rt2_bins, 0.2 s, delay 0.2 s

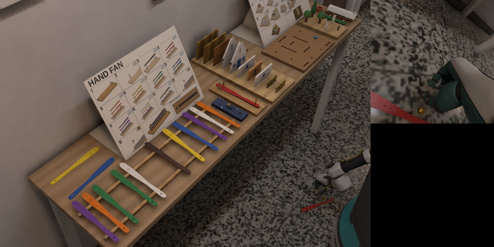R 254 -378 48, -3 0 -100, 33 -94 0, 7, tips 15 31 124, 15 62 125, 7 43 73, -10 41 65, -21 39 58. Base. Camera 994 888 1866, -2 -70 -72, -100 2 0

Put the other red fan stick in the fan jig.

0 128 128 128 128 128 128 234 128 128 128 128 128 128 128 128 128 128 128 128 128 128 128 147 153 128
